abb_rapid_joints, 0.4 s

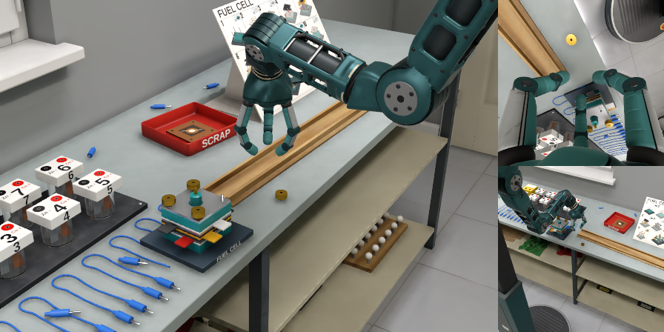R joints -2 17 87 -33 -83 -123, 514 -45 144, -1 1 -100, -55 84 1, 40, tips 0 -28 152, 24 14 152, -24 14 152. Torso joints 827. Base. Camera -174 933 744, 53 -70 -48, -80 -60 0
MoveAbsJ [-1.6,17.3,86.9,-32.9,-82.5,-123.5], vmax, fine, tool0;
g_MoveTo 39.9;
Set_thumb [0.0,-28.5,152.4];
Set_index [24.5,14.1,151.8];
Set_middle [-24.2,14.0,152.4];
Set_torso [826.5];
Set_base [0.0,0.0,0.0];

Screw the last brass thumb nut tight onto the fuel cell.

MoveAbsJ [7.0,14.6,80.6,-25.0,-63.2,-139.1], vmax, fine, tool0;
g_MoveTo 39.7;
Set_index [24.9,14.3,151.6];
Set_middle [-24.7,13.8,152.5];
Set_base [-0.1,0.0,0.0];
